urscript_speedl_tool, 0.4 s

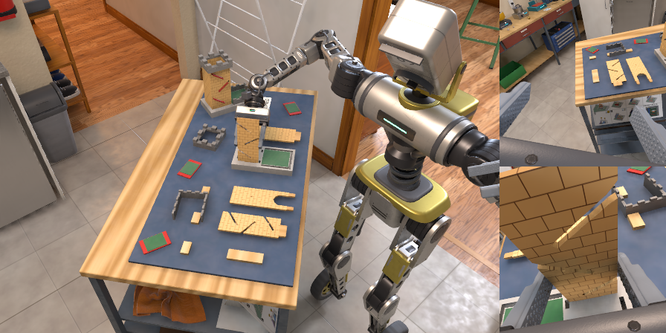R -9 891 1042, -15 52 -84, -98 0 18, 69. L 456 597 582, -92 38 11, 28 40 87, 110. Base. Camera 1001, 0 69 72, 100 0 0

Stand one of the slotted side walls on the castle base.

speedl(in_tool([-0.002, 0.000, 0.002, 0.00, 0.00, 0.00]), a=5) # right
rq_move(63) # right
speedl(in_tool([0.000, 0.000, 0.000, 0.00, 0.00, 0.00]), a=5) # left
rq_move(0) # left
set_base([0.000, 0.000, 0.000])
